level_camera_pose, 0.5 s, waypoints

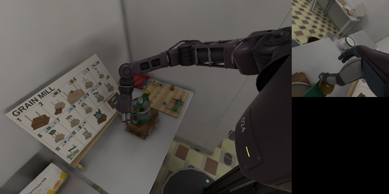R -95 533 368, 2 100 0, -18 0 -98, 56, tips 38 8 102, 20 77 106, 6 76 105, -9 34 55, -18 32 50. Base. Camera 742, -3 74 67, 100 4 0
R476633342502600500482500402056t500500500i500500500m500500500r500500500l500500500 B500500500

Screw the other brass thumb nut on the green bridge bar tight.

R475633347500600500484500401054t459501500r500501499 B500500501
